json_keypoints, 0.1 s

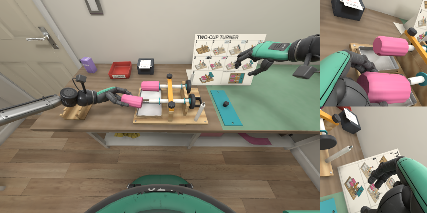R 522 -353 243, 41 -6 -91, 68 69 25, 41, tips 15 19 124, 24 75 126, 6 75 126, -10 40 66, -22 39 60. L 472 157 101, -16 -86 -49, -98 10 14, 47, tips 16 -16 124, 23 -79 125, 6 -77 125, -10 -43 56, -22 -41 51. Base. Head 0 46. Camera 123 0 494, 62 0 -78, 0 -100 0
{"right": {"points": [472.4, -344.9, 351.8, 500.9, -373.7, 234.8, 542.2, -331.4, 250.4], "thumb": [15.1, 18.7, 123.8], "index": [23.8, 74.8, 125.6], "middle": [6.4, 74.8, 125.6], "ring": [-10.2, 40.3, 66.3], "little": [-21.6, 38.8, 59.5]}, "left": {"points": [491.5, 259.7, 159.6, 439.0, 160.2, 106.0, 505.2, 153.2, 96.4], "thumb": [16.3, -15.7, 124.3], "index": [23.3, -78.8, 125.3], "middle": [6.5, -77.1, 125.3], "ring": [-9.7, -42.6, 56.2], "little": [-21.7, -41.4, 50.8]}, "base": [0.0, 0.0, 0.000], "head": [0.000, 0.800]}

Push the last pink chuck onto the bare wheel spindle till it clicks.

{"right": {"points": [472.3, -344.9, 352.1, 500.9, -373.7, 235.1, 542.1, -331.5, 250.7], "thumb": [15.3, 18.8, 123.8], "index": [24.1, 74.2, 124.8], "middle": [6.4, 74.8, 125.8], "little": [-21.3, 38.8, 59.6]}, "left": {"points": [488.6, 253.9, 145.2, 448.1, 145.8, 103.2, 499.3, 143.9, 91.5], "thumb": [19.3, -51.4, 113.4], "index": [21.5, -60.3, 121.4], "middle": [6.1, -58.6, 119.9], "ring": [-9.8, -42.8, 56.1], "little": [-21.0, -40.7, 51.2]}}
